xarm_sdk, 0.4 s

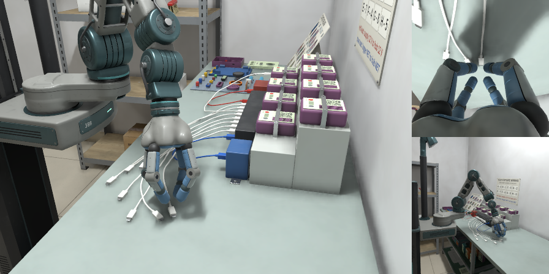R 498 -224 850, 18 -39 -90, 95 -16 26, 26, tips 0 -22 157, 22 0 157, 0 23 158, -23 0 157. Base. Camera 743 -795 1276, -26 86 -44, 96 28 -1
arm.set_servo_cartesian([498.1, -223.9, 849.7, 164.2, 19.9, 75.3])
arm.set_gripper_position(136)
arm.move_thumb(0.0, -22.0, 157.1)
arm.move_index(22.3, 0.0, 157.0)
arm.move_middle(0.0, 22.7, 157.6)
arm.move_ring(-22.6, 0.0, 157.1)
base.move(0.0, 0.0, 0.0)

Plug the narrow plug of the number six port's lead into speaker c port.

arm.set_servo_cartesian([498.9, -224.2, 828.2, 165.1, 20.8, 75.5])
arm.move_index(22.8, 0.0, 157.2)
arm.move_middle(0.0, 22.8, 156.8)
arm.move_ring(-23.0, 0.0, 157.4)
